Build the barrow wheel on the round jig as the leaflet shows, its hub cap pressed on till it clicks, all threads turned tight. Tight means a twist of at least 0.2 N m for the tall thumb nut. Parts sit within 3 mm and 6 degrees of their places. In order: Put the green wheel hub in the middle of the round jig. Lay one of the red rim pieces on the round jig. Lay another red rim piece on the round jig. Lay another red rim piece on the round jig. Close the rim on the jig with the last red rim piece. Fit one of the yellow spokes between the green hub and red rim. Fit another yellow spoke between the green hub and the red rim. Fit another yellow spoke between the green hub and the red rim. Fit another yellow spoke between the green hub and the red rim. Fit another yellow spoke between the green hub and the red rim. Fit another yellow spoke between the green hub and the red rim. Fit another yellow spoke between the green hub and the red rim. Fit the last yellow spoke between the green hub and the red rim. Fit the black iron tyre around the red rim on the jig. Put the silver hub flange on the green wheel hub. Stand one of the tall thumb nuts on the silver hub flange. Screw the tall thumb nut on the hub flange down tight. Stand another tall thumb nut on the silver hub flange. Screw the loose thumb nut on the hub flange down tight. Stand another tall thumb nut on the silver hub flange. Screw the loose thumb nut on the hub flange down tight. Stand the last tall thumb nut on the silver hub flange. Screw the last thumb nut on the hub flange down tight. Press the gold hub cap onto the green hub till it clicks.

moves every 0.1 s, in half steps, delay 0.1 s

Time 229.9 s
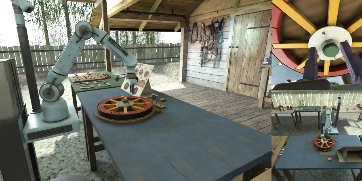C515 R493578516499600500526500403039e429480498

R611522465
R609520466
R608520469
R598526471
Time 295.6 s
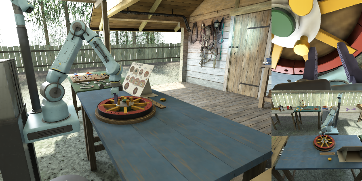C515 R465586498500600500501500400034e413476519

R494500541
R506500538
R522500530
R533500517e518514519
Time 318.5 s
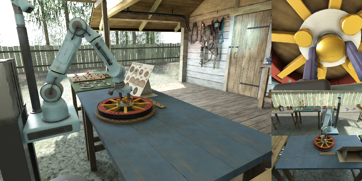C515 R474588510510598518592499460045e419474502

R497506499
R499506498501500502500
hold
hold
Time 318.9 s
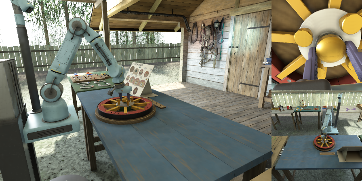C515 R475588510511598519591498460045e419474501

R500506500498500501500
R500506500498498501500
R502506499
R501506497
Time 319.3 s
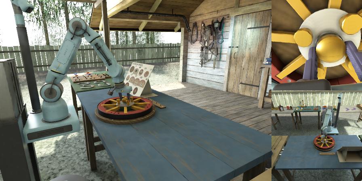C515 R475588510511598518592498460045e419474502

R504506499
R506506498
R505506496
R506506493
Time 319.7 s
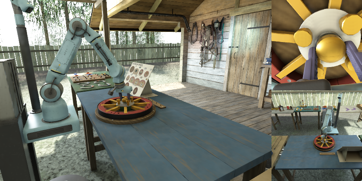C515 R475588510510598518592498461045e419474502

R510504492
hold
R509504490
R507502491
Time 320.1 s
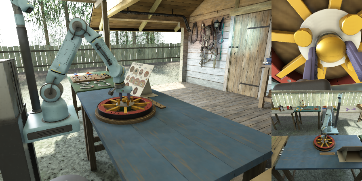C515 R475588510509598519592499461045e419475501

R502500495
R499498498
R498500501
R496504501500498500500
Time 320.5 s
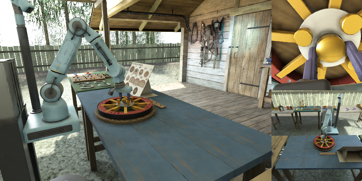C515 R475588510510598518592498461045e419474502

R498506501
R498506501
hold
hold
R500506500
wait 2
R497506499
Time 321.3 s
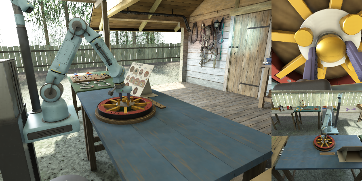C515 R475588510510598519592498461045e419474501

R499506496
hold
R496506495
R495506493
R495506491
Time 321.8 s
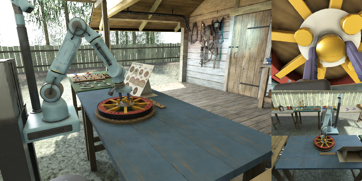C515 R475588510510598519593498462045e419474501

R492506490
R492506490499500503500
R493506494499498503500
R497506497499496503500
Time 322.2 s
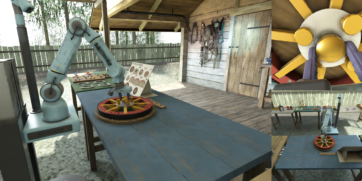C515 R474588510510598519593498463045e419474500

R500506500499496503500
R501506504498496501500
R504506505
hold
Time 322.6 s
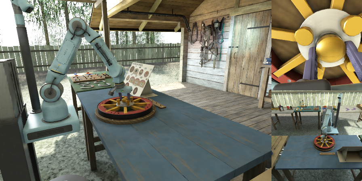C515 R474588510509598519594498466045e419474501

hold
R501506504
R501506502
hold
R500504504
R497506503
R494506502
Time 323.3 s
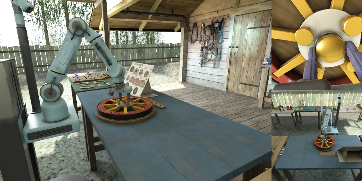C515 R474588510509598519594498466045e419474501

hold
R493506503
R489506504
hold
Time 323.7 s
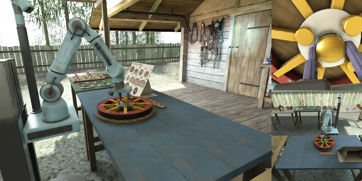C515 R474588510510598519594497466045e419474500

R488506507
R490508506500500504500
R491508505
R496508501
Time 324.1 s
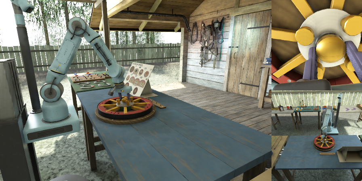C515 R474588510510598518594496466046e418474501

R500506500501500504500
R502506499
R504508499501502502500
hold
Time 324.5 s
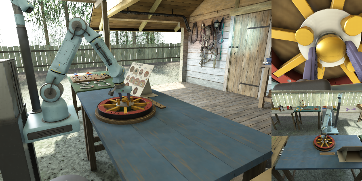C515 R474588510509598519594498466045e419474500

R502506499
hold
R500506500
R501504502
hold
R499506503
R500506504
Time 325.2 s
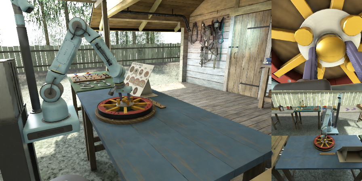C515 R474588510509598519594498465045e419474500

hold
hold
R499508503
R499512503
R499516503
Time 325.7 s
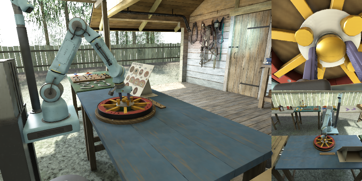C515 R474588510510598519594498465045e419474501

R499518503
R499522503499500503500
R498526501
R498528501
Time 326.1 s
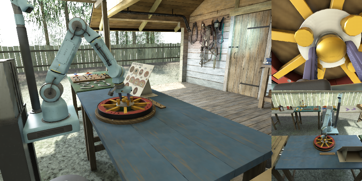C515 R474589510511598518593496464046e419474501

R498530501
R498532501
R498534501
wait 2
R498530501499500503500
R498526501500502500500
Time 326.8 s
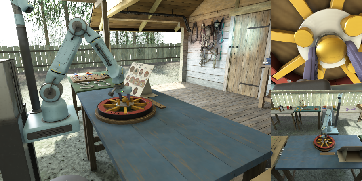C515 R474589510511598518593496465046e420475501

R498520501499502498500
R498516501499504496500
R498514501
hold
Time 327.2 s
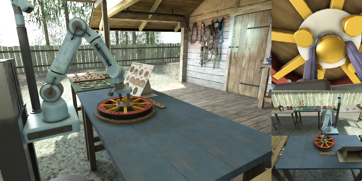C515 R474589510512598518593496464046e419474501

hold
hold
R498512501
hold
hold
R498510501
hold
R498508501
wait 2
R498504501
R498496501
R498486501
R498474501
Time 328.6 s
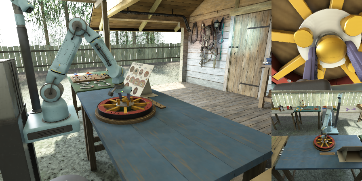C515 R474589510511598518593496464046e419474501

R497468499
R499470498
hold
hold
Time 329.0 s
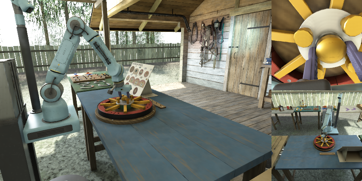C515 R474586510512598518593496463045e416473501

hold
hold
R499492498
R499494498
R499496498499500498500
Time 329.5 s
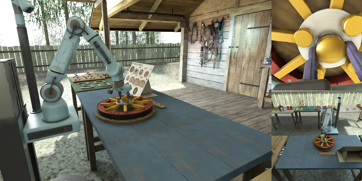C515 R474586510512598518593496463045e416473501

R499498498
R499498498499500498500
R500498500
R500498500499500498500
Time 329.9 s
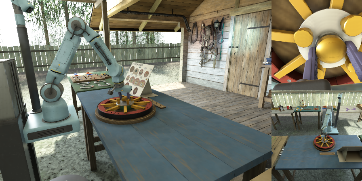C515 R474588510511598518593496463045e417473501

R499498498
R499498498499500498500
R499488496499500498500
R499490496
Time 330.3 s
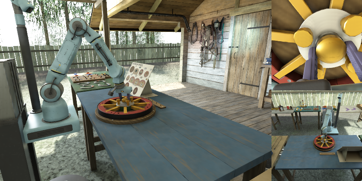C515 R474589510510598518593498463045e419474501

R499494498
R499496498
R499496498499500498500
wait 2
R499498498
R499510498499500498510
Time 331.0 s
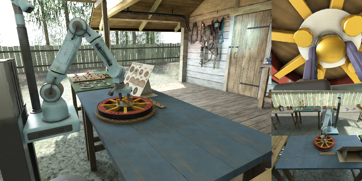C515 R474589510509598518593498463045e419474501

R500510500499500498509
hold
hold
R500504500
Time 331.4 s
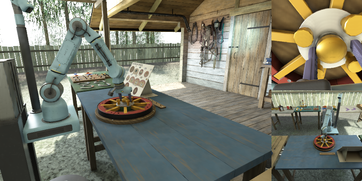C515 R474589510510598518593497463055e420474500

R496492501
R493472503498500501517
R492438501
R494412500498498501500
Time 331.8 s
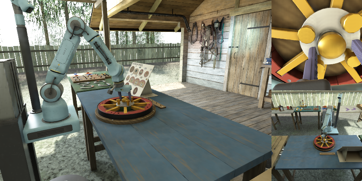C515 R473583510510598517593497463067e413472501

R486398492493500503500
R476396488488500507500
R467402483482500509500
R465412477478500511500
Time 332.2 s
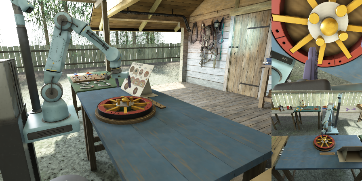C515 R470563508507599511593497464072e401467499

R472434483482500509500
R483460489488500507500
R492482497493500505500
R497496499
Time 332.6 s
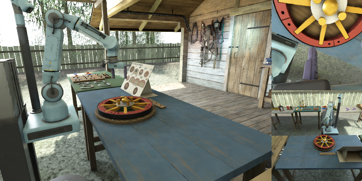C515 R464550505502600499593498464072e390464496

hold
hold
hold
hold
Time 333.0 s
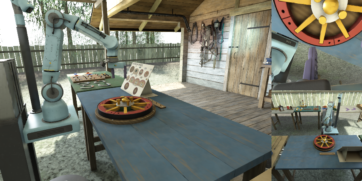C515 R464550505501600499593498464072e390464496

hold
hold
hold
hold
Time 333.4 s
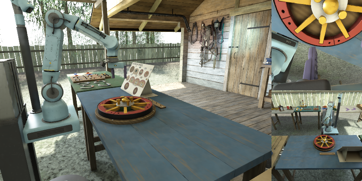C515 R464550505501600499593498464072e390464496

done
